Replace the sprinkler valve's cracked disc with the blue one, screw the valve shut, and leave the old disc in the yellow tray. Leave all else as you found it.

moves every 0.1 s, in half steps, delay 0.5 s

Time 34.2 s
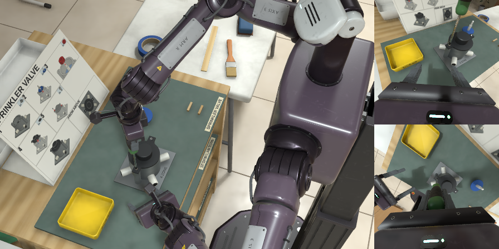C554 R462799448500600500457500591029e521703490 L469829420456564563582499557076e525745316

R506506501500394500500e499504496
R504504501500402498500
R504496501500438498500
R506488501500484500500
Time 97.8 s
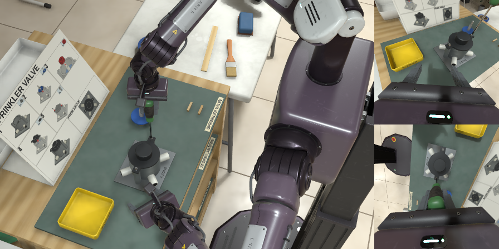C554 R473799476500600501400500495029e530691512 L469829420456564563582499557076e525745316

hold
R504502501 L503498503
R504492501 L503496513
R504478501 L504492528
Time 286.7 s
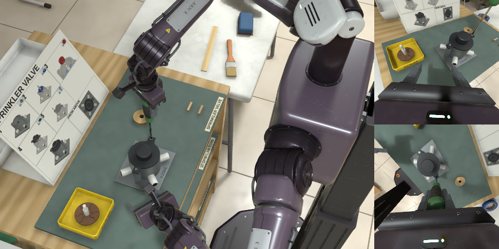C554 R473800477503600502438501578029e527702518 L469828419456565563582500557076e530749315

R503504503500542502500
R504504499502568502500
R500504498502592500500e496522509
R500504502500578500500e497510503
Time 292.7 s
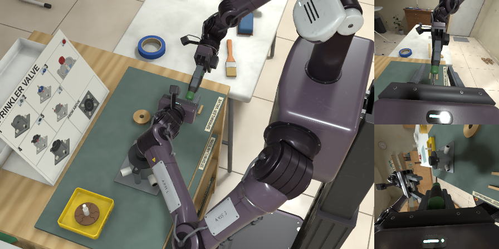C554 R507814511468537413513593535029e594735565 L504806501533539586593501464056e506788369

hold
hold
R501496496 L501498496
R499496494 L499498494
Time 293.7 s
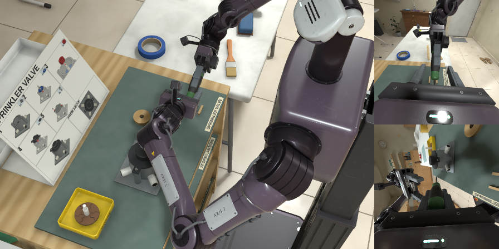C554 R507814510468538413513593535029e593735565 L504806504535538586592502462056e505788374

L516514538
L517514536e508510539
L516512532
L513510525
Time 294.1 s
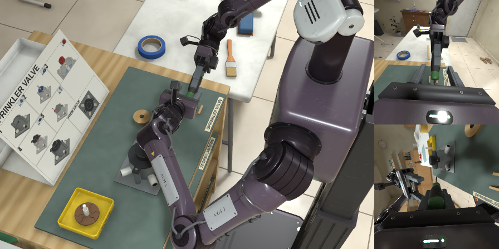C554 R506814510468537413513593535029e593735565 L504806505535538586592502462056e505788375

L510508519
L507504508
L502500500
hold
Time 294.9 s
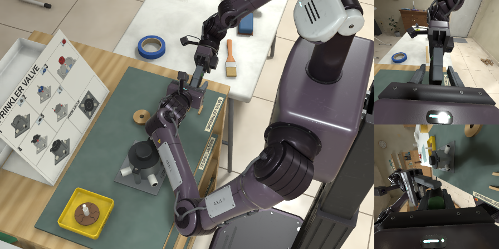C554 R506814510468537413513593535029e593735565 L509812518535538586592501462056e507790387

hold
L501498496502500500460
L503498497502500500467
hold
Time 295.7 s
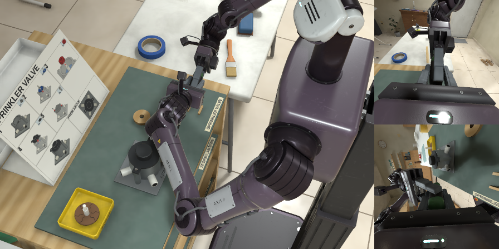C554 R507814510468538413513593535029e593735565 L509812518535537586593501462033e507790387

R500498498500500502527
hold
hold
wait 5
R503496503
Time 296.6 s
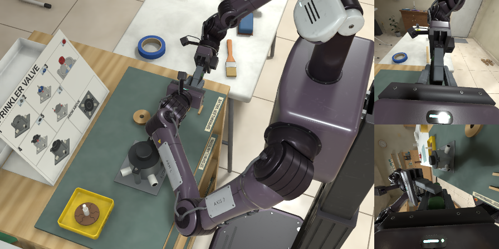C554 R507814510468538413513593535029e593735565 L509812518535537586593501462033e507790387

R506492511
R513486527
R521478547
R525470565
R529464574
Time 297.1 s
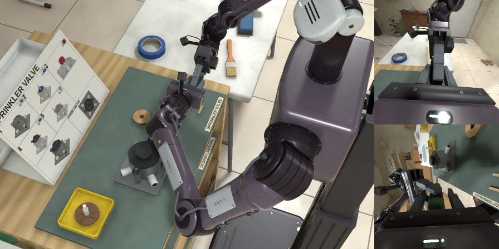C554 R506814510468537413513593535056e593735565 L510812518535537586593501462033e507791386

R529464574 L502504500498500502500
R526468567 L503518505493500503500
R521474554 L505540515487500503500
R515482534 L508564528480498506500
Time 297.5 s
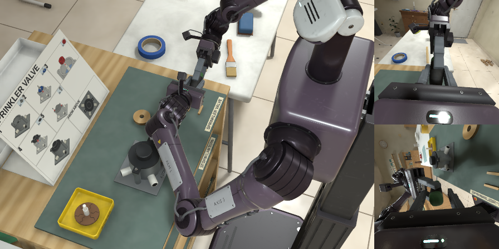C554 R509811516468537413513593535056e596734565 L509812518535537586593501462033e507791387

R508490518 L510584539475498511500
L512596541471498512500
L510594537473498511500
L509588526480498508500e519490565
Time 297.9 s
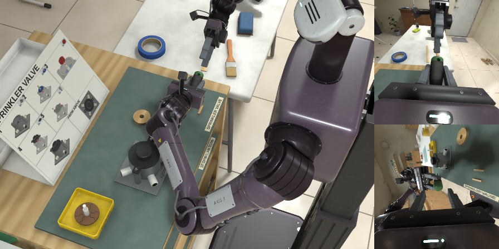C554 R515804533468537413513593535056e602731564 L510814519535539585592501462033e507790388

L506576511489498506500
L504558501
L501542496e502492519
L501530496e496490518
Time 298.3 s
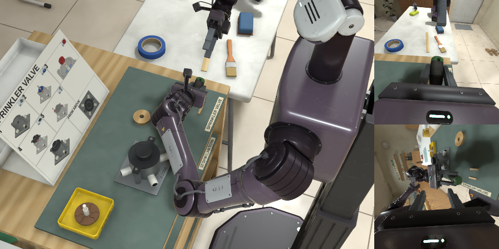C554 R517802538468537413513593535056e602731564 L512831527531556577593500463032e506788400

L498516498
R502498498
hold
hold
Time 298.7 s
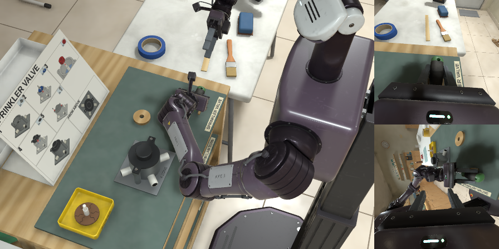C554 R517802538468537413513593535056e602730564 L513849532528564571593500464033e510787410

hold
hold
L501498496500500500523
hold
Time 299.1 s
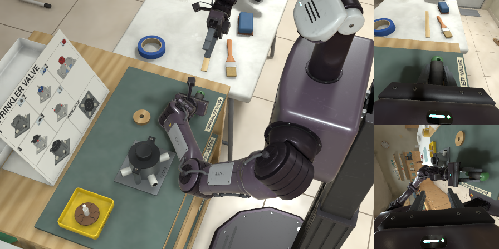C554 R517802538468537413513593535056e602730564 L513853532528564572593500464033e510786411

hold
hold
hold
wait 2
L500488490
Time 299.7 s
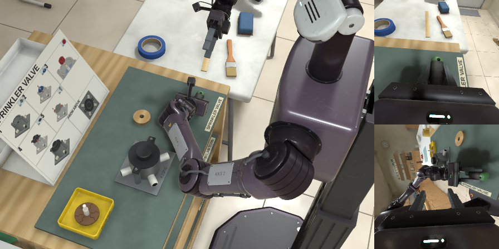C554 R517801538468537413513593535056e602730564 L513853531528564571593500464034e510786411

L496476481
L490458469
L490442459500500500524
L497422458
L504410462
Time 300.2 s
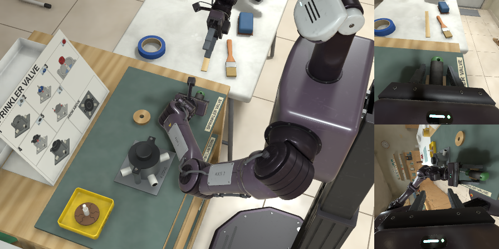C554 R517801538468537413513593535056e602730564 L513853531528564571593500464056e510786411

L510402465
L513402466
L513406468e483488482
L511414470e486488489
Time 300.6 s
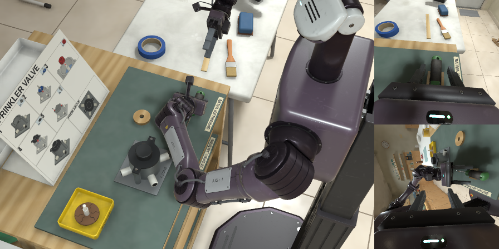C554 R517801538468537413513593535056e602730564 L511845526528564572593500464056e506787403

L509438477e486488497
L505462487e491490502
L504480493e495496505
Le497498505
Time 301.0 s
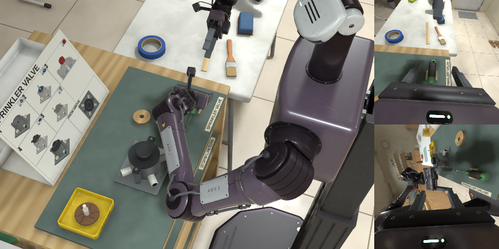C554 R517801538468537413513593535056e602730564 L512827519527564572593500464080e501784393

hold
hold
hold
hold
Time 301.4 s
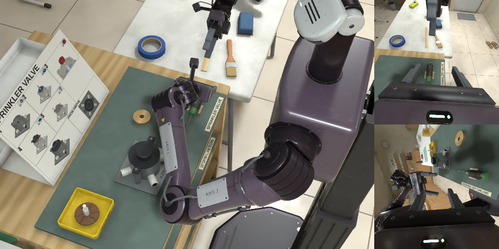C554 R517801538468537413513593535056e602730564 L513811513527564571593500464080e498783391

hold
hold
hold
hold
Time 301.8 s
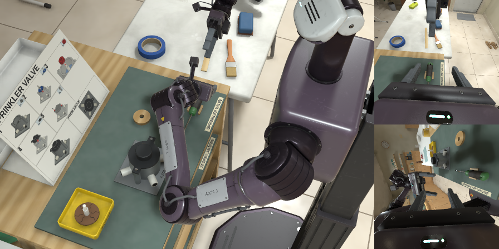C554 R517801538468537413513593535056e602731564 L513810513528564571593500464080e498783391

hold
hold
hold
hold
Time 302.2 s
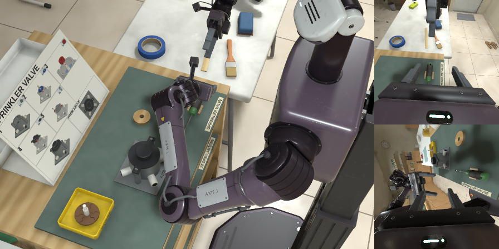C554 R517801538468537413513593535056e602731564 L513810513528564571593500464080e498783391

hold
hold
hold
hold
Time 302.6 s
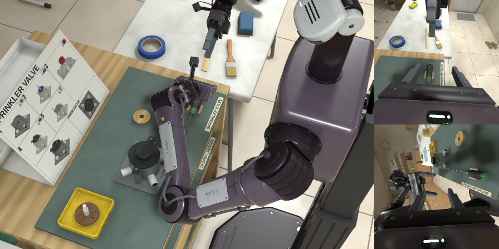C554 R517801538468537413513593535056e602731564 L513810513528564571593500464080e498783391

done
